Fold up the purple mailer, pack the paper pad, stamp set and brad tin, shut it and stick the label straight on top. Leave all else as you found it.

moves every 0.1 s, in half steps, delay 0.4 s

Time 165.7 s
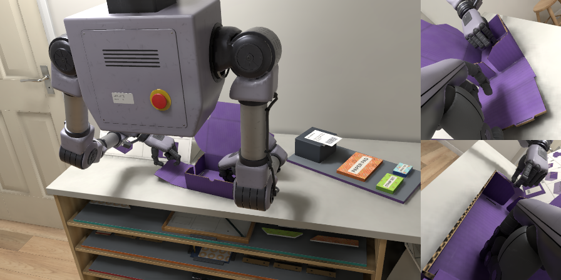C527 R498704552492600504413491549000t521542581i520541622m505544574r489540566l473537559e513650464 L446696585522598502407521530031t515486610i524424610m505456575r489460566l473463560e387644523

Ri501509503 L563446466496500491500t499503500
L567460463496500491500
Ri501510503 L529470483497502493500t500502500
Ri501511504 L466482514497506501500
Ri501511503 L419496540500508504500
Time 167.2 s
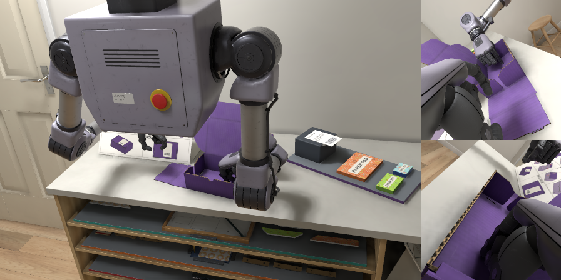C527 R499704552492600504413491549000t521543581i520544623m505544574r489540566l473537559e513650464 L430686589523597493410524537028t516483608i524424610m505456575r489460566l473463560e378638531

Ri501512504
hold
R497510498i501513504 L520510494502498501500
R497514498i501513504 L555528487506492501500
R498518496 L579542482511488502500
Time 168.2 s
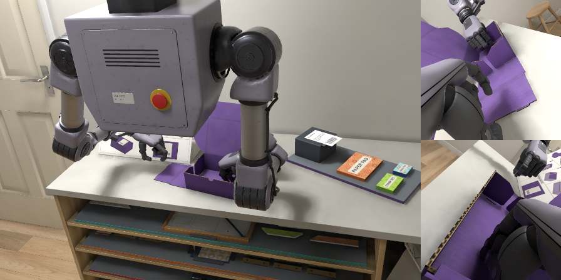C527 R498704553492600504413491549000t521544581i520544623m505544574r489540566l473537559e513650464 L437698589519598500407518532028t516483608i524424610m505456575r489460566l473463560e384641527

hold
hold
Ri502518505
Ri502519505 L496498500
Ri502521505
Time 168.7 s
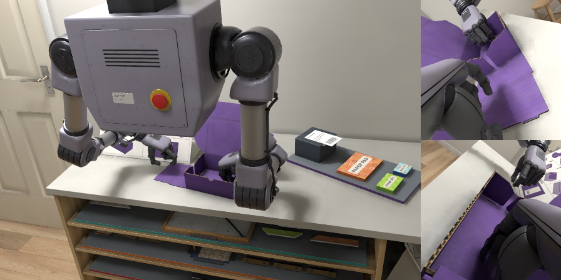C527 R498704553492600504413491549000t521544581i520543623m505544574r489540566l473537559e513650465 L441700588518598502406517530028t516483608i524424610m505456575r489460566l473463560e386643525

Ri502520505 L496500500
R498522496
Ri502520505
L497504501
Ri502521505 L497520501
L497534501
L501534498
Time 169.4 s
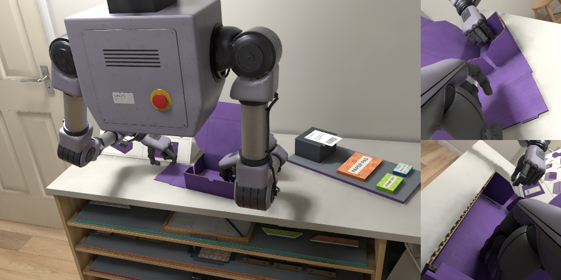C527 R499704553492600504413491549000t521544581i520544624m505544574r489540566l473537559e514650464 L441700588519598502406517530028t516483608i524424610m505456575r489460566l473463560e386643525

Ri502522505 L502524497
L505512496
L506504494500500500500t500500501
Ri502523505 L510504492
L510504492
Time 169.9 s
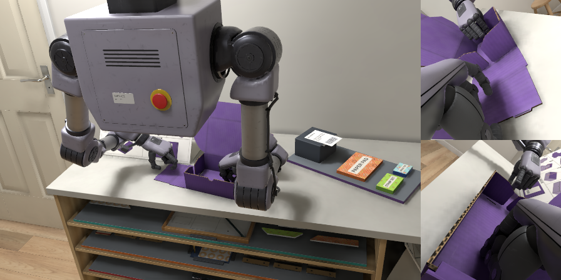C527 R499704553492600504413491549000t521544581i520545624m505544574r489540566l473537559e514650464 L441707588519598502406517530028t516483608i524424610m505456575r489460566l473463560e389643526

Ri502524505 L510504492
L508504491t500499501
hold
Ri502525506
Ri502526506 L506504494t501496500
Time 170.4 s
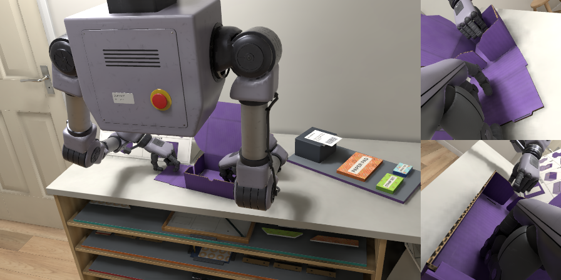C527 R499704553492600504413491549000t521544581i520544624m505544574r489540566l473537559e514650464 L443707587518598502406517530029t515484608i524424610m505456575r489460566l473463560e390644525

Ri502527506
Ri502525506
L507504492t501495500
Ri502526506 L507502492t502494500
L507502492
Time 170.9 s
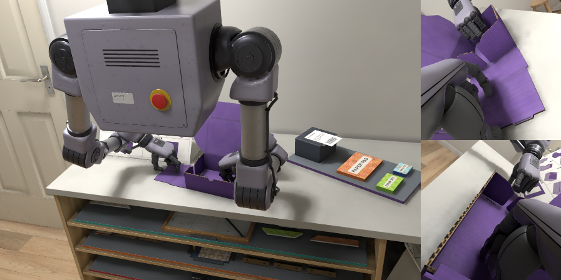C527 R498704553492600504413491549000t521544581i520544623m505544574r489540566l473537559e514650464 L443707587518598502406516530030t515486609i524424610m505456575r489460566l473463560e390644525

Ri502527506 L507500492t502493499
Ri502528506 L507496492t502492499
L507490492498500496500t503491498
Ri503529506 L509480494t503490498
L509470494498500496500t503489497
L511462490497500493500
L513462489t503488497
L511476490498498496500t503488497
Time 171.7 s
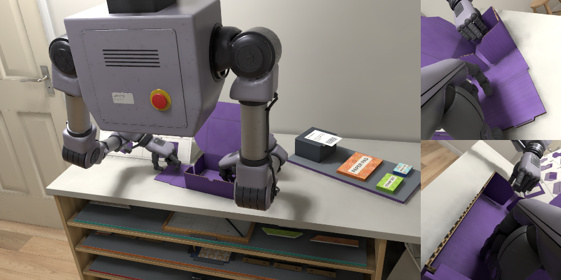C527 R498704553492600504413491549000t521544581i520544623m505544574r489540566l473537559e514650464 L444705586519598502406517531032t514487610i524424610m505456575r489460566l473463560e389644524

hold
Lt503490498
hold
hold
Lt503493500
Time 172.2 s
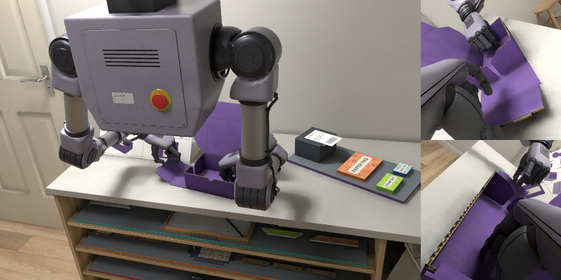C527 R499704553492600504413491549000t521544581i520545624m505544574r489540566l473537559e514650464 L445697586521598501407520530028t515483608i524424610m505456575r489460566l473463560e387644523

L507498492
L513476489498500496500
L522452483497500493500t502493500
L530438478498500492500t501497501
L534436479498500492500t498505501
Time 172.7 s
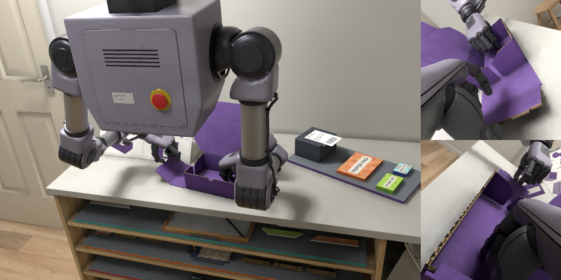C527 R499704553492600504413491549000t521544581i520545624m505544574r489540566l473537559e514650464 L445697586522598501407520530026t516481607i524424610m505456575r489460566l473463560e387644523

Ri502526505 L541442476496500491500t498507501
L547448473496500491500
L551458470495500492500t499503500
Ri502525505 L554468469497500493500
L554476469497500493500
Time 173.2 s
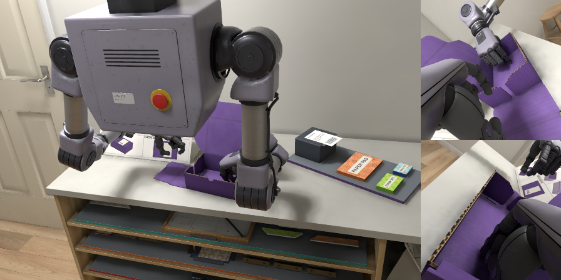C527 R499704552492600504413491549000t521544581i520546624m505544574r489540566l473537559e514650464 L453683581527596500408526530023t517478608i524424610m505456575r489460566l473463560e388645520

L537484478497500493500
Ri502525505 L485490505498504499500
L430498535499508506500
L403504551499508509500
L403514548500506507500
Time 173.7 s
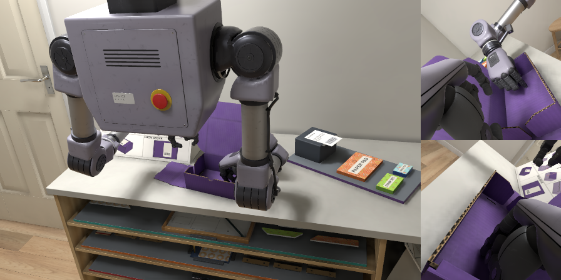C527 R499704552492600504413491549000t521544581i520546624m505544574r489540566l473537559e514650464 L468674573534594497410533529027t515482608i524424610m505456575r489460566l473463560e398648516

L408528540500506507500
L407542537499506509500
L411548535501504510500
L413550531501504510500
L411554530500504512500
